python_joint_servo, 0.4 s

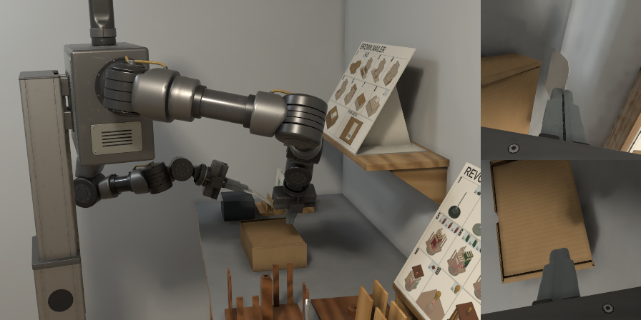R joints 80 31 -111 99 -34 -3 -108, 516 -91 145, 9 52 -85, 99 -16 0, 0. L joints -15 10 -29 126 25 -39 -97, 461 153 176, 91 -16 -37, 37 -7 93, 0. Torso joints 851. Base. Camera -111 -1597 711, 30 93 -23, 95 -31 -3
right.servo_j([1.400, 0.546, -1.937, 1.726, -0.597, -0.055, -1.890])
right.gripper.move(0.000)
left.servo_j([-0.258, 0.172, -0.512, 2.203, 0.438, -0.689, -1.702])
left.gripper.move(0.000)
torso.move(0.851)
base.move(0.000, 0.000, 0.000)

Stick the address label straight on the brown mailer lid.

left.servo_j([-0.238, -0.103, -0.629, 2.052, 0.583, -0.578, -1.978])
